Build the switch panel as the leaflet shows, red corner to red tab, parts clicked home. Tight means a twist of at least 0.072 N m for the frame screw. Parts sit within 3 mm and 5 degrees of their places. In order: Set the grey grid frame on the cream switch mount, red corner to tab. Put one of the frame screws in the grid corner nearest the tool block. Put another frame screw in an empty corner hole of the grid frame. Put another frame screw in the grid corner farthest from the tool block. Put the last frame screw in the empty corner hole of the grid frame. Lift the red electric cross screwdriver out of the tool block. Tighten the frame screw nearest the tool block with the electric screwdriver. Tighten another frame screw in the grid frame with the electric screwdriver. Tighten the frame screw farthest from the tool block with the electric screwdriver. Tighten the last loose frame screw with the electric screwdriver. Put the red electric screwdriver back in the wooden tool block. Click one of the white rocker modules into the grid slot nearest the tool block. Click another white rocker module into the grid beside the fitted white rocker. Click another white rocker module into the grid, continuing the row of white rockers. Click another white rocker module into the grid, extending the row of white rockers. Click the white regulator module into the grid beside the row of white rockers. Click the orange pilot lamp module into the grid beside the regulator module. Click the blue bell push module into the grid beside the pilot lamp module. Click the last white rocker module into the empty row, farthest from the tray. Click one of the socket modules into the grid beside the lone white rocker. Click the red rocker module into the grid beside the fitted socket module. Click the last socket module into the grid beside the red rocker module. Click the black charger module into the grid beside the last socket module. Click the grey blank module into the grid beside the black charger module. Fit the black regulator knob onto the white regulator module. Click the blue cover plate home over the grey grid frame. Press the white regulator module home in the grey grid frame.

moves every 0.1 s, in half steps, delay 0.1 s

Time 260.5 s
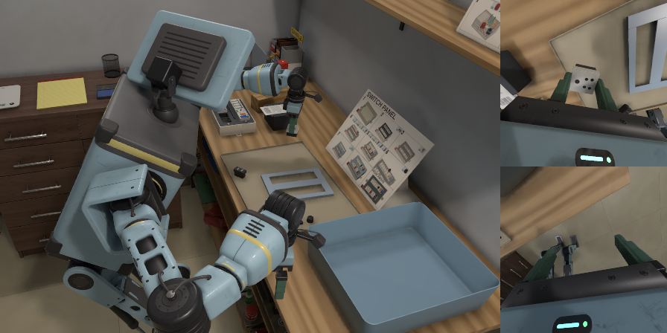C535 R523708432499600501508501400110e477664371 L545722631500600500476500403044e471681643

B491503514
hold
hold
hold
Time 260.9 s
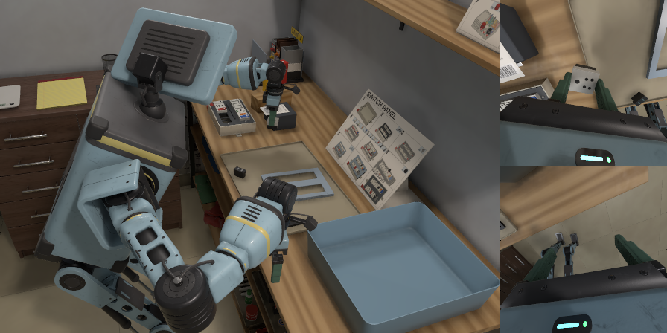C535 R522709440499600500514500401110e479664377 L531722639501600500482500402044e456681648

hold
hold
hold
hold
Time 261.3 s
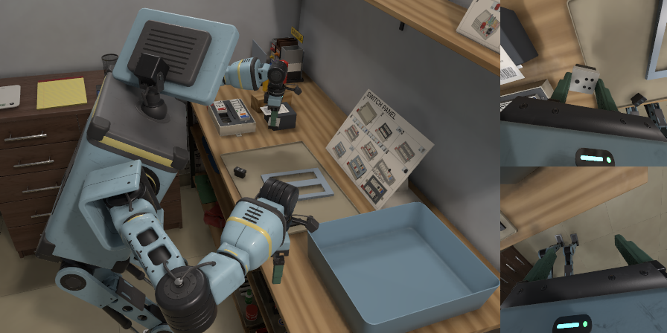C535 R522709439499600501514501401110e479664376 L532722639500600500482500402044e457681647

L491498509500502500500
L478498519500506500500
L458496534500518500500
L440494547500532500500
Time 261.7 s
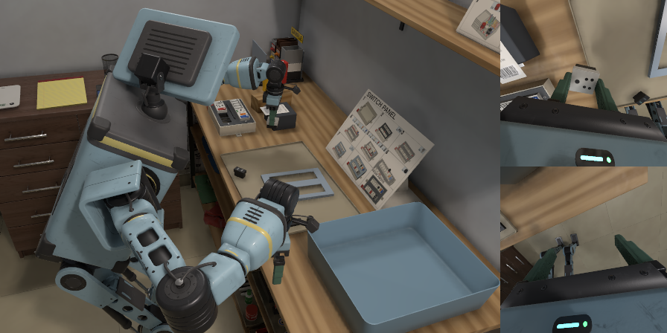C535 R522709439499600501514501401110e479664376 L530722641500600500479500402044e454681649

L420492562500544500500
L406492575501554502500
L402490579501558502500
L400490580501560502500
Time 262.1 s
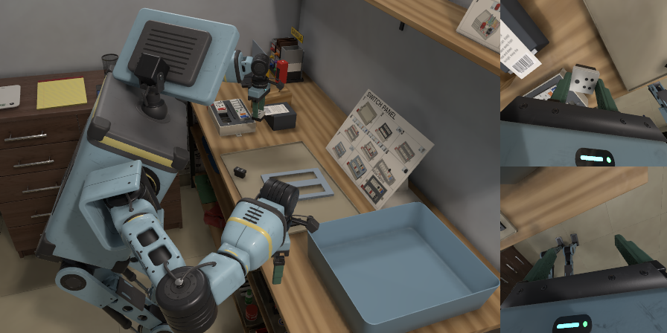C535 R522709439499600501514501401110e479664376 L513721655501600500449501414044e437678654

L400492580501560502500
L401498577499560503500
L407508572501556502500
L419520565501550502500
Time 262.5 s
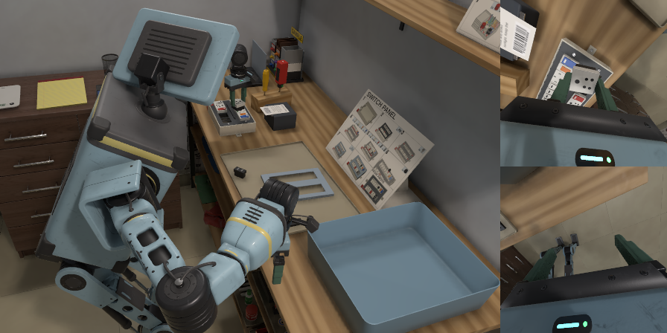C535 R522709439499600501514501401110e479664376 L492719672500600500417500445044e417672657

L444536545500536500500
L469546525500520500500
L489542509
L497530503
